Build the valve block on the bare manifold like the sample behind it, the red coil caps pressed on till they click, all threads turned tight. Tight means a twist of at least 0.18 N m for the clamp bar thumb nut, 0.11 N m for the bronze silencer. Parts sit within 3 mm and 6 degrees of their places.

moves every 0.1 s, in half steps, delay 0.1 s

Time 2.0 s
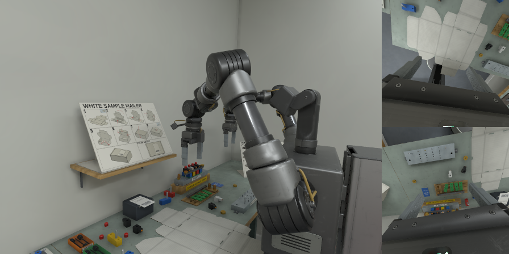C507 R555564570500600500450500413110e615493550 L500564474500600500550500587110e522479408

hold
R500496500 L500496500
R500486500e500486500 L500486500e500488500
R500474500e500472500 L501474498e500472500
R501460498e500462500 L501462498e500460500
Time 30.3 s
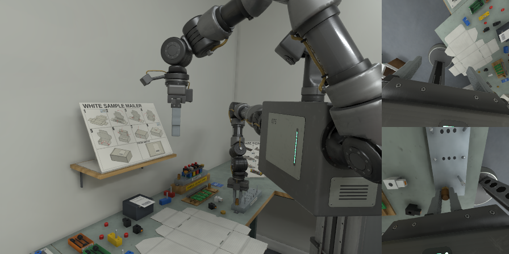C507 R565641547500600500579500439018e567514576 L487524407500600500492500600110e542439365

R498500499500614500500
R498502499500616500500
R498502499500614500500
R498502499500616500500
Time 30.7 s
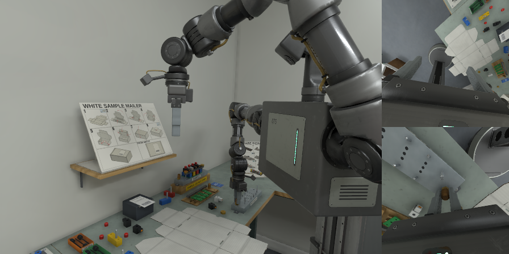C507 R566641547501600500509500400018e567514576 L487524407500600500492500600110e542439365

R498502499500614500500
R498502499500614500500
R498502499502614501500
R498502499502608501500
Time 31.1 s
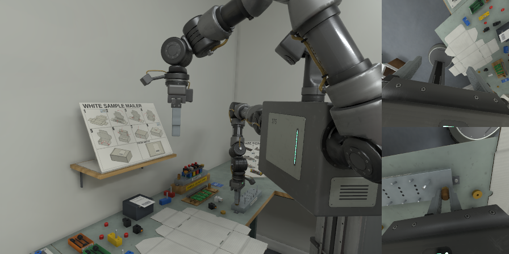C507 R565641547501600500433500426018e567515576 L487524407500600500492500600110e542439365

R500502500500570500500
hold
R500502500500504500500
hold
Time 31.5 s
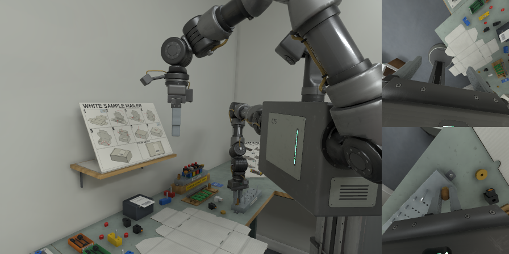C507 R565641546500600500409500459018e567515576 L487524407500600500492500600110e542439365

hold
R500502500500500500511
hold
hold
R500500500500498500500
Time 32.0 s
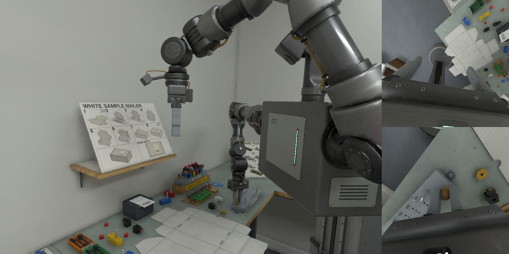C507 R565641546500600500409500460029e567515577 L487524407500600500492500600110e542439365

hold
hold
R500500500500476500500
R500500500500432500500
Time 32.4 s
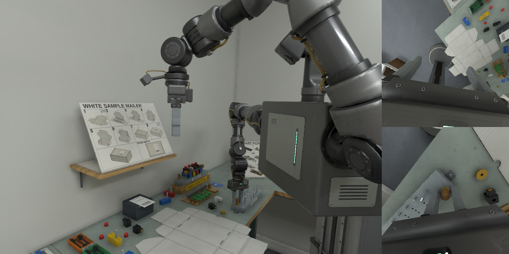C507 R565641547500600500411500454029e567515576 L487524407500600500492500600110e542439365

R500500500500400500500
R500500500500390500500
R500500500500388500500
R500500500500388500500
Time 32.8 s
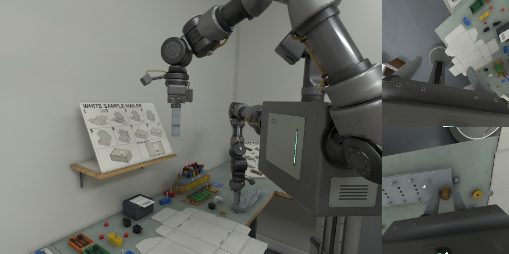C507 R565641547500600500467500406029e567515576 L487524407500600500492500600110e542439365

R500500500500386500500
R501500498500386500500
R501500498500386500500
R500500500500386500500
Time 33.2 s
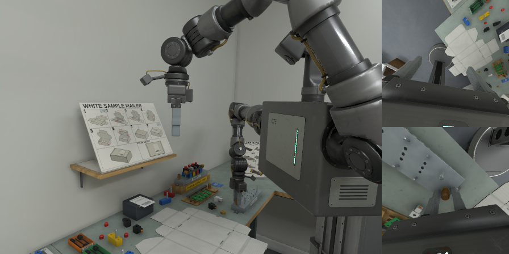C507 R565641546500600500547500412029e566515576 L487524407500600500492500600110e542439365

R500498500500388500500
R500498500500388500500
R500500500500388500500
R500500500500388500500
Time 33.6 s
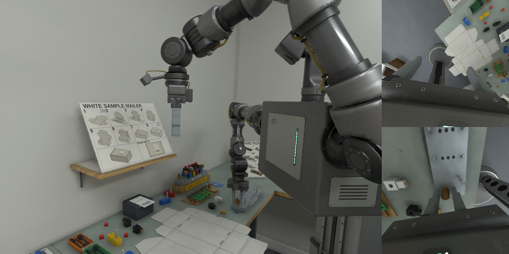C507 R565641547500600500596500473029e566515576 L487524407500600500492500600110e542439365

R500500500498388499500e506500501
R500500500500386500500
R500500500500412500483
R503500499500456500500
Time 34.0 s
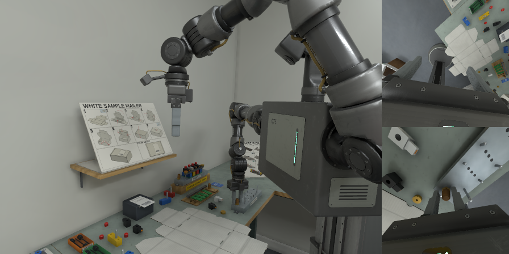C507 R565641547501600500588499547029e567515577 L487524407500600500492500600110e542439365

hold
hold
R501500498500500500500
hold
R501500498500526500500
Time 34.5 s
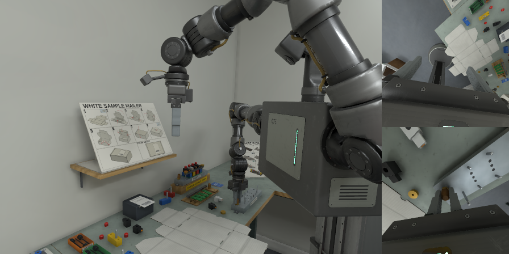C507 R565641547500600500586500552018e567515577 L487524407500600500492500600110e543439365

R501500498500572500500
R501500498500608500500
R501500498500620500500
R499500497500620500500
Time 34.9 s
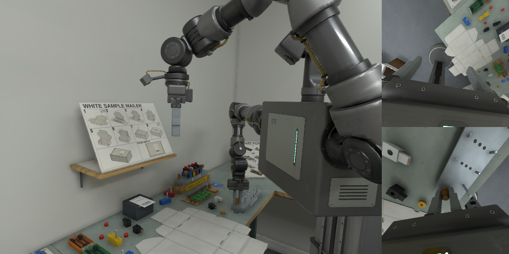C507 R565641547500600500599500488018e567515577 L487524407500600500492500600110e542439365

R499500497500620500500
R499500497500620500500
R498500499500620500500
R498500499500608500500
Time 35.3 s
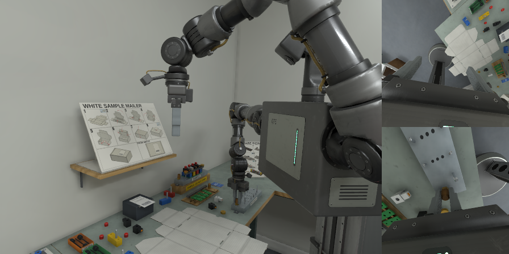C507 R566641547500600500556500417018e567515577 L487524407500600500492500600110e542439365

R498500499500584500500
R498500499500552500500
R500500500500526500500
R500500500
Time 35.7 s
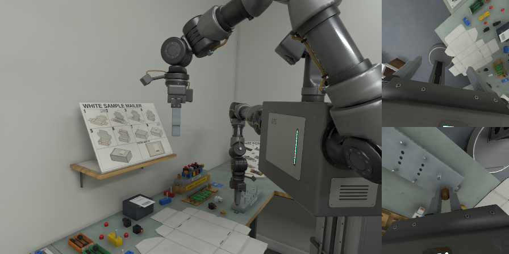C507 R565641547500600500517500401019e567515577 L487524407500600500492500600110e543439365

hold
hold
R500500500500532500500
R500500500500564500500
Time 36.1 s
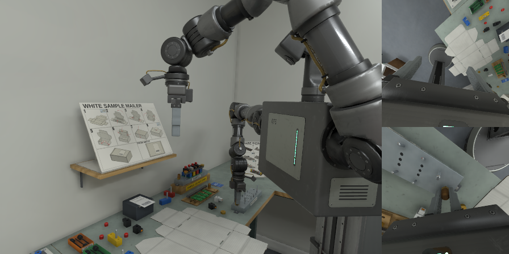C507 R565641547500600500509500400019e567515577 L487524407500600500492500600110e543439365

R500500500500580500500
R501500498500580500500
R501500498500572500500
R501500498500560500500
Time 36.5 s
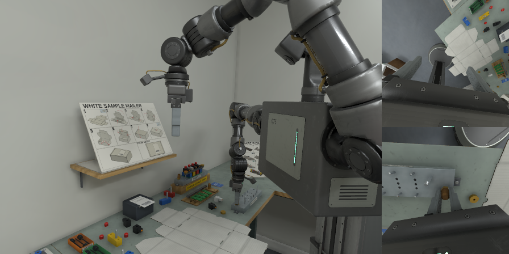C507 R565641547500600500456500410019e567515577 L487524407500600500492500600110e543439365

R501500498500536500500
R501500498500514500500
hold
hold
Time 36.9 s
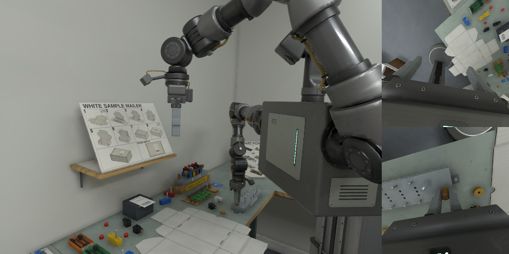C507 R565641547500600500442500418018e567515577 L487524407500600500492500600110e542439365

R501500498500502500510
R501500498500502500509
hold
hold
R499490502
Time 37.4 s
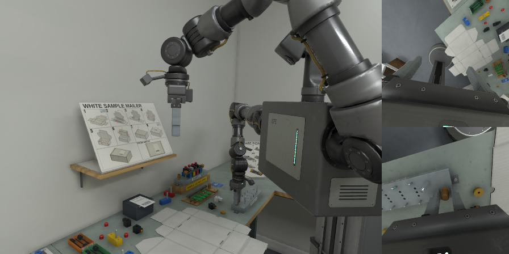C507 R565641546500600500442500419027e567515577 L487524407500600500492500600110e542439365

R499470502
R498454504500498500500
R494448508500492500500
R484456526500476500509
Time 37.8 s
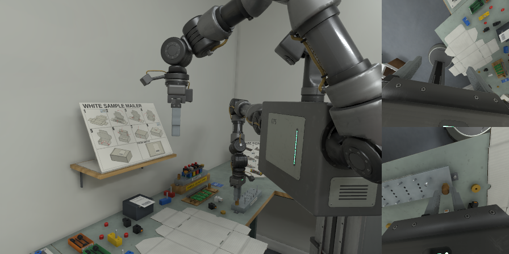C507 R565633548500600500444500417027e566506575 L487524407500600500492500600110e542439365

R471472551500456500500
R460490577498436499500
R451500594498420499500
R444502604500412500500
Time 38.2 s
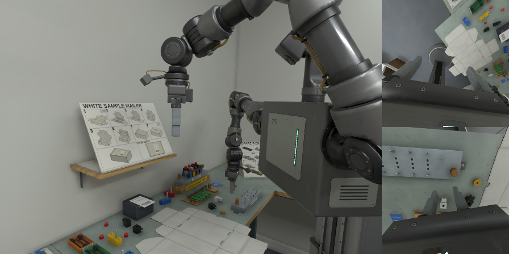C507 R557630562500600499483500401036e566499574 L487524407500600500492500600110e542439365

R443502606500410500500
R443502606500410500500
R443502606502410501500
R443504606502410501500
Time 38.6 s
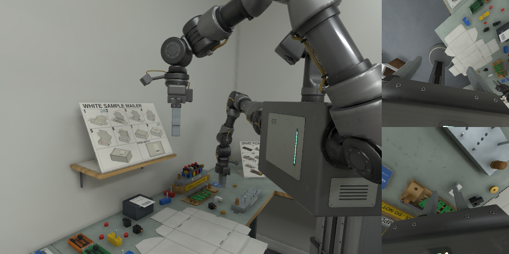C507 R545630585501600499547499412036e564501574 L487524407500600500492500600110e543439365

R444504604500410500500
R450506596500418500500
R455508583502428501500
R467516562502446501500
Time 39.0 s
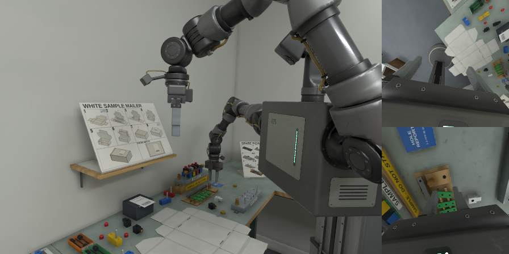C507 R535632604501600499588499453036e562512576 L487524407500600500492500600110e543439365

R481522538502468501500
R492520518502484501500
hold
hold
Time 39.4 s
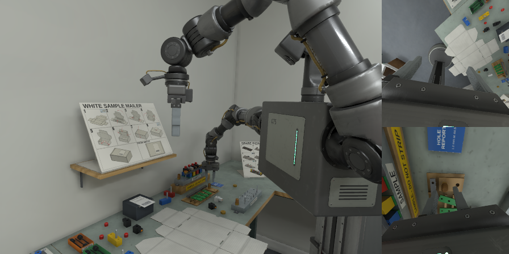C507 R532635610500600500594499467036e563521576 L487524407500600500492500600110e543439365

hold
hold
hold
R498510499
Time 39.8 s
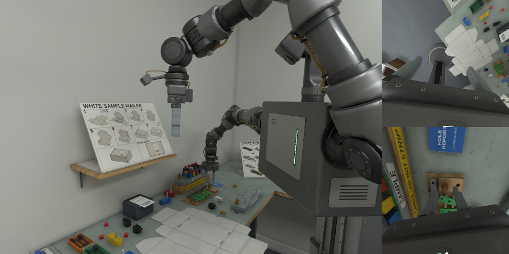C507 R532635610500600500594500467036e563521576 L487524407500600500492500600110e542439365

R498522499499498502500
R498534499
R500536500
R501532498
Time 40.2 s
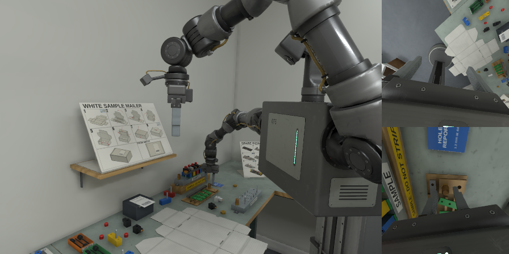C507 R532641610500600499595500468036e566530576 L487524407500600500492500600110e542439365

R501524498
R498512499
R498504499502500501474
hold
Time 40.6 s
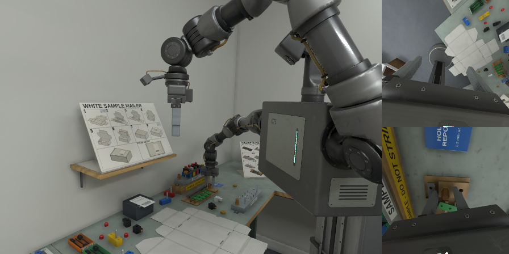C507 R532645610499600500595500468036e566535576 L487524407500600500492500600110e543439365

hold
hold
R500496500
R502478501
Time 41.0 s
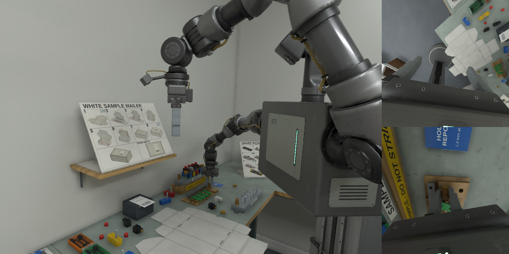C507 R532645610499600500595501468018e566534576 L487524407500600500492500600110e543439365

R504460502500498500500
R513454499500486500500
R531460494500470500500
R559472491500446500500
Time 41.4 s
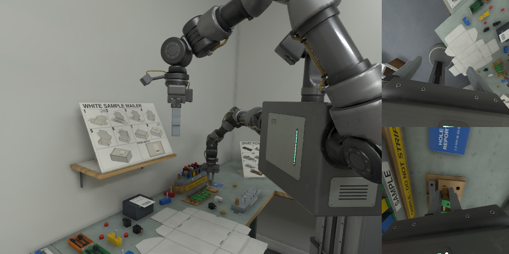C507 R535637609500600500598501478018e562519576 L487524407500600500492500600110e542439365

R581484489498428499500
R592494490498418499500
R594496490500412500500
R595498491500412500500
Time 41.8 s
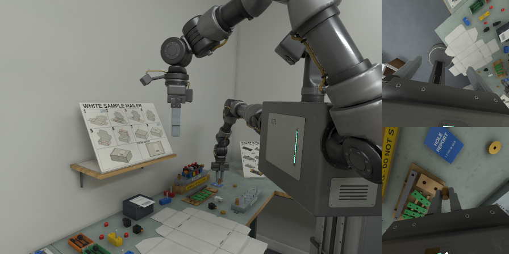C507 R553635607500600500594500534018e559509575 L487524407500600500492500600110e542439365

R594496489500412500500
R594496489499412502500
R594498489499412502500
R595498491500412500500
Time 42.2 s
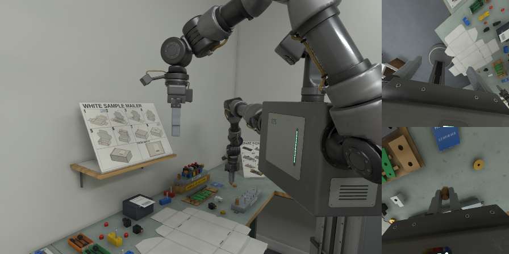C507 R573634605500600500555500584018e560510575 L487524407500600500492500600110e542439365

R595498491500412500500
R594498490500412500500
R594498489500412500500
R585502491500420500500
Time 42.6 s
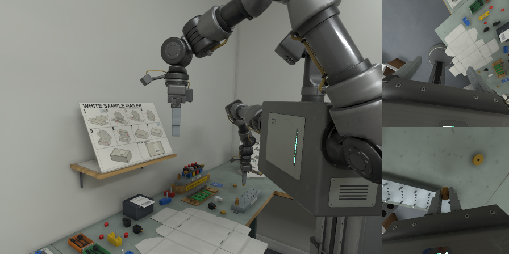C507 R593634603500600500494500600018e564515576 L487524407500600500492500600110e542439365

R571508492500432500500
R550516495500454500500
R528520497500474500500
R512514498500488500500
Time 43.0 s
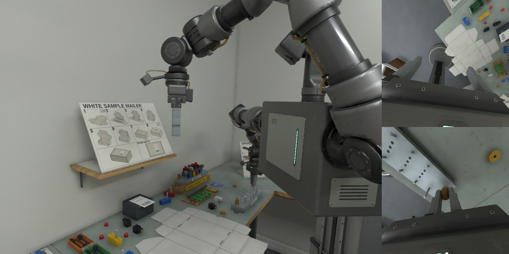C507 R604637602500600500459500591018e569521577 L487524407500600500492500600110e542439365

hold
hold
hold
hold
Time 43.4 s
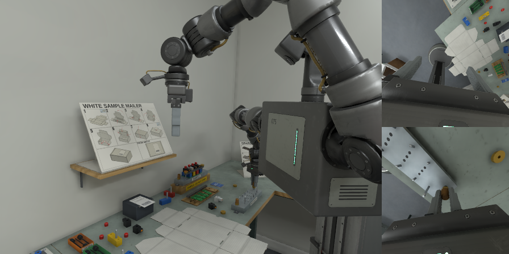C507 R604637602500600500458500591018e570522577 L487524407500600500492500600110e542439365

R500500500
R500502500
R500504500502500501500
R500506500
R500508500
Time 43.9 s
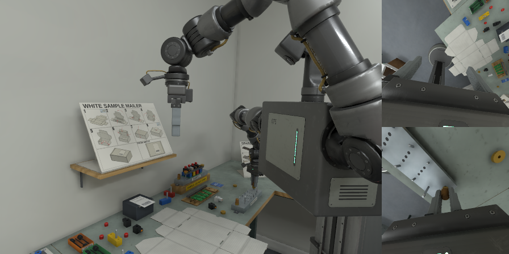C507 R604638602500600500458499591018e570522577 L487524407500600500492500600110e543439365

R500508500
R500508500
R500508500
R500508500
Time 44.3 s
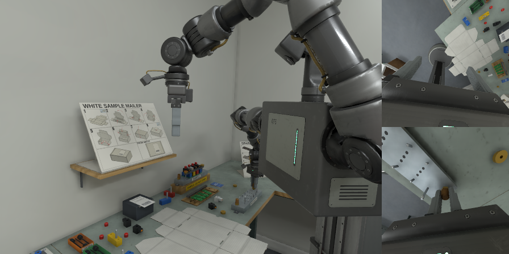C507 R604640602500600500458499591018e571523577 L487524407500600500492500600110e542439365

hold
R500498500
hold
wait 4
R500498500500546500504
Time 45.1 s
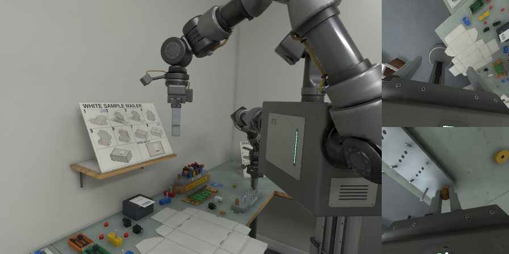C507 R604640602500600500458500591018e571524577 L487524407500600500492500600110e542439365

R500500500500594500500
R500500500500616500500
R500500500499618502500
R500500500499618502500
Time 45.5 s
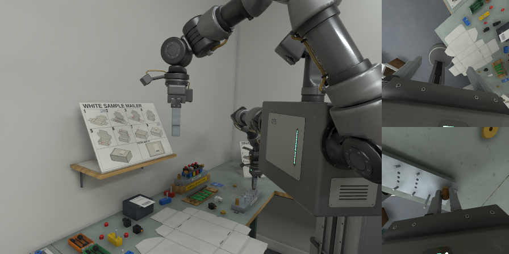C507 R604641602500600500520500598018e572524577 L487524407500600500492500600110e543439365

R498500499500618500500
R498500499500618500500
R498500499499618502500
R499500497499618502500
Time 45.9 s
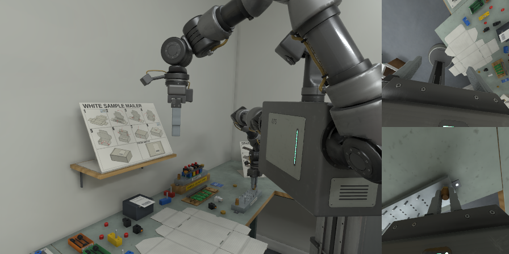C507 R604641602500600501587500549018e571523577 L487524407500600500492500600110e542439365

R499500497499618502500
R498500499499618502500
R498500499499618502500
R498500499499618502500
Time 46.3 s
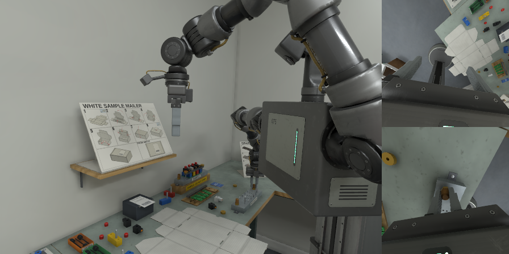C507 R604641602500600501594500467018e571523577 L487524407500600500492500600110e542439365

R498500499499618502500
R498500499499618502500
R498500499499618502500
R498500499501620503500
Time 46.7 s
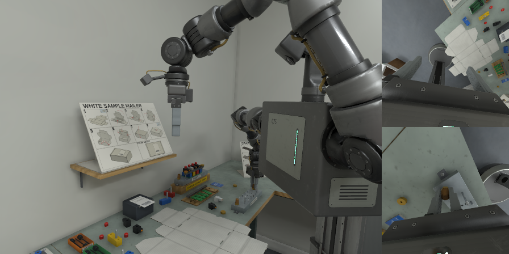C507 R604641602500600500537500407018e572523577 L487524407500600500492500600110e542439365

R498500499501618503500
R498500499499618502500
R498500499499618502500
R498500499499618502500
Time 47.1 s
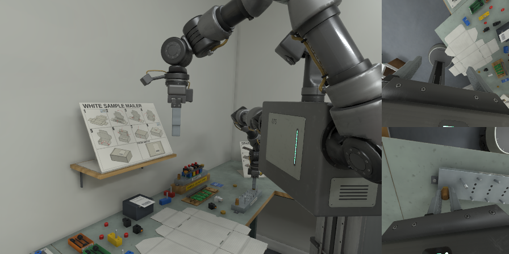C507 R604641602500600500454500411018e572523577 L487524407500600500492500600110e542439365

R498500499499610502500
R498500499499570502500
R498500499499526502500
hold
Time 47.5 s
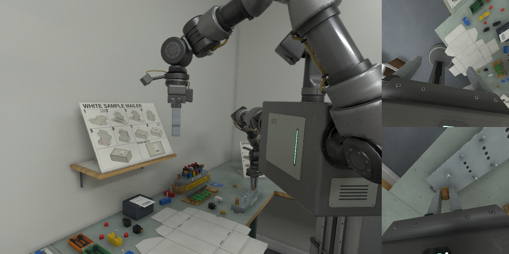C507 R604641602500600501411500455018e572523577 L487524407500600500492500600110e542439365

hold
R498500499499500502511
hold
hold
hold
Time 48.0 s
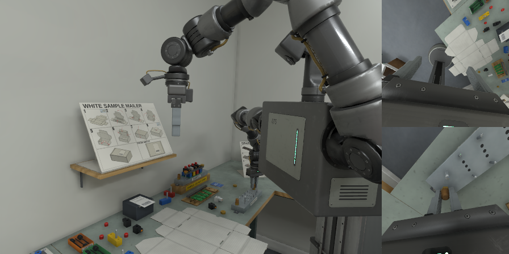C507 R604641602499600500410500456029e572523577 L487524407500600500492500600110e543439365

R503500499500492500500
R503500499500452500500
R501498498500406500500
R500498500500382500500
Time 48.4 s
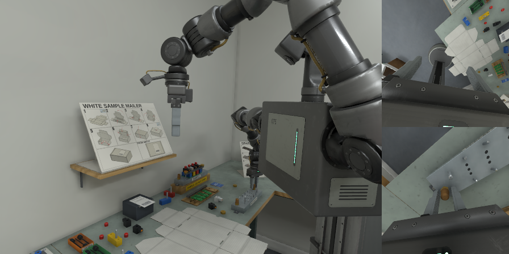C507 R604641602499600500430500428029e572523577 L487524407500600500492500600110e542439365

R500500500503378499500
R500500500503378499500
R500500500500376500500
R500498500500376500500
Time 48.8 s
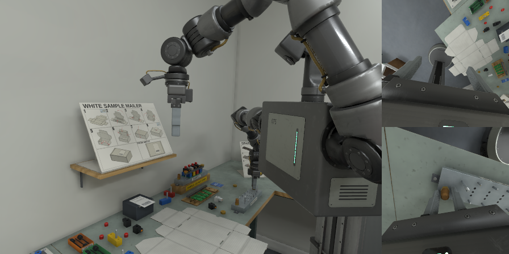C507 R604641602499600500511500401029e572523577 L487524407500600500492500600110e543439365

R501500498500376500500
R501500498503376499500
R500500500503376499500
R500498500500378500500
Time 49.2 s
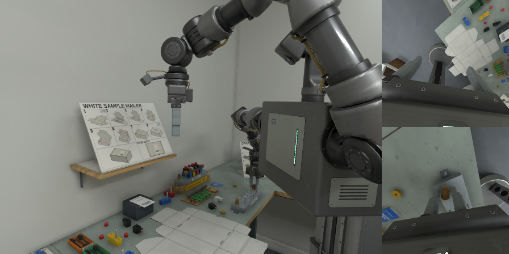C507 R604641602500600501585501447029e572523577 L487524407500600500492500600110e542439365

R500498500500378500500
R500500500500378500500
R500500500503376499500
R501500498503378499500
